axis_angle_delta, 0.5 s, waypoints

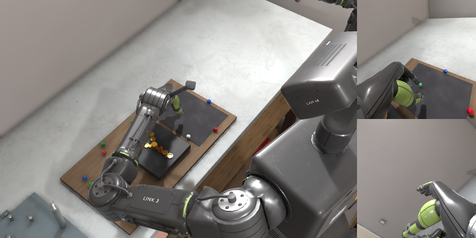R 369 -256 489, 30 95 6, 95 -30 7, 96, tips 15 -12 123, 21 106 124, 4 106 125, -13 107 122, -28 104 102. L 512 -34 61, -17 -36 -92, -90 44 0, 11, tips 15 -29 124, 15 -65 126, 6 -44 74, -10 -40 66, -21 -40 59. Camera -157 536 1093, 48 -41 -78, -65 -76 0

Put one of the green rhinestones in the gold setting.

right position: 0.0 0.0 0.0; rotation: -0.35 -0.89 0.29 0.1
left position: 0.9 -1.1 -1.3; rotation: -0.75 0.41 0.51 3.7; gripper: 1.1; thumb: 0.0 0.0 0.0; index: 0.1 0.0 0.0; middle: 0.0 0.0 0.0; ring: 0.0 0.0 0.0; little: 0.0 0.1 0.1
